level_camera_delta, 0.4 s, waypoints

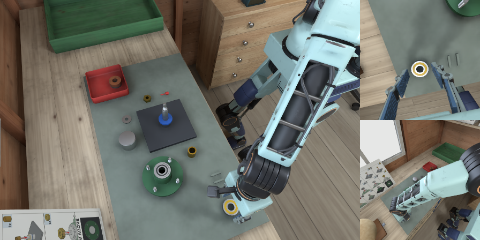R 169 696 147, 0 100 0, -36 0 93, 62. Base. Camera 748, 2 85 52, 100 -3 0

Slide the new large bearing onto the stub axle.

R501516499500500500500 B500500500
